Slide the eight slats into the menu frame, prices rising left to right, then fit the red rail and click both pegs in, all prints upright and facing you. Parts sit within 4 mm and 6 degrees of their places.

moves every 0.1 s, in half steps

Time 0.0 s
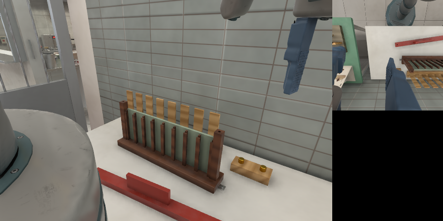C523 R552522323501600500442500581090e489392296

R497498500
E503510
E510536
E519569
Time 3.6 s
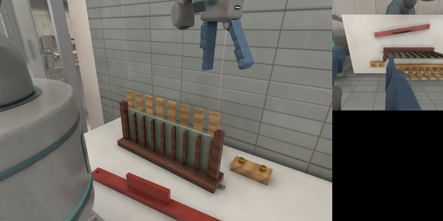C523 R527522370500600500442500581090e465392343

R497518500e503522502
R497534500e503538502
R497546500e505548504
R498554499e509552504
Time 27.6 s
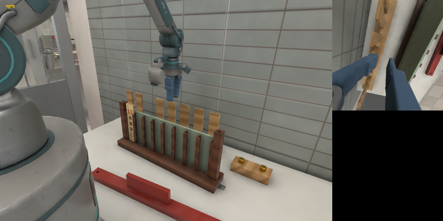C523 R508573450499600500439500420025e467445391

R582524515
R564516511
R540508507
R520502503
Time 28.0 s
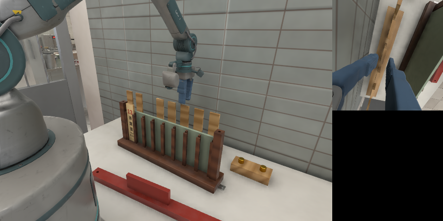C523 R520577453499600500439500420025e474454393

R509500498
R503500498
hold
hold
hold
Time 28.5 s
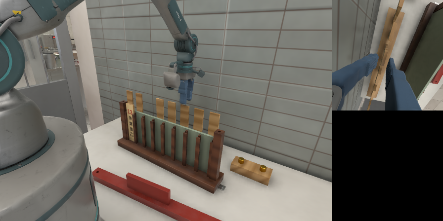C523 R521577453500600500439500420025e475455393

R502504499
R503516500
R503532500
R503538500
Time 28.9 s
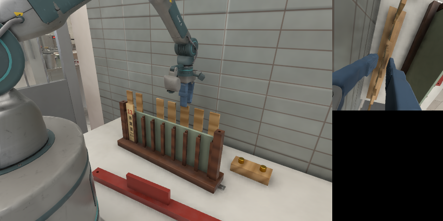C523 R521582454500600500439500420025e476457394

R503534500
R502522503500502500475
R501510502
R499500498502500499500
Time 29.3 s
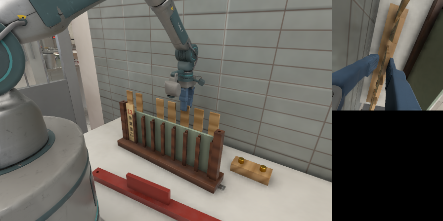C523 R522587455500600500439500421015e477462396

R499496496
hold
hold
hold
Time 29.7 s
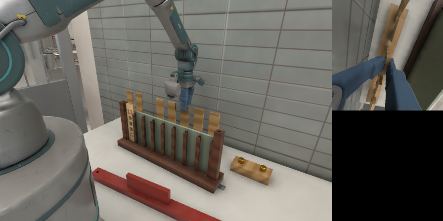C523 R522587454500600500439500421008e477461396

R500484497
R499468498
R496440498500508500500
R491422495500518500500
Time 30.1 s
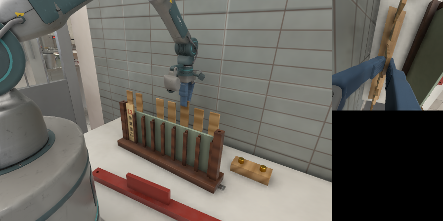C523 R522581454500600500437500422008e476458395

R478424489500542500500
R464440486500564500500
R459450486499576501500
R457452484499576502500
